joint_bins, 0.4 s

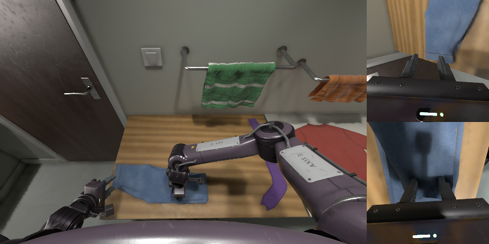R joints 63 7 -112 87 -63 -26 78, 315 17 803, 0 -1 -100, -100 0 0, 42. L joints -50 -9 33 129 -46 -26 101, 306 295 917, 70 -13 -71, -70 12 -71, 40. Torso joints 852. Base. Head 0 52. Camera 128 1 1556, 61 0 -79, 0 -100 0

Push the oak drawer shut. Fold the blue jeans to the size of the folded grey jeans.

130 129 130 132 124 128 131 97 128 128 128 128 128 128 128 92 128 128 128 128 128 128
